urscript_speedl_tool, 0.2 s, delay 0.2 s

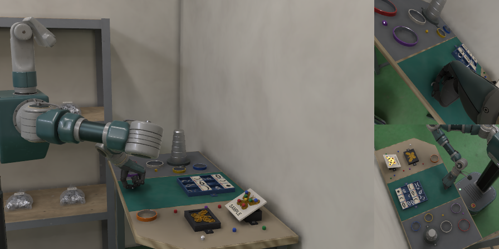R -198 572 1430, 0 100 0, 80 0 60, 0, tips 17 38 106, 19 54 108, 7 44 70, -10 40 62, -21 39 56. Base. Camera 573, 0 22 98, 100 -1 0

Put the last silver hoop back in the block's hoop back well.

speedl(in_tool([-0.011, 0.034, -0.060, -0.57, 0.09, 0.00]), a=5)
rq_move(254)
set_thumb([0.000, 0.000, 0.000])
set_index([0.000, 0.000, 0.000])
set_middle([0.000, 0.000, 0.000])
set_ring([0.000, 0.000, 0.000])
set_little([0.000, 0.000, 0.000])
set_base([0.000, 0.000, 0.00])
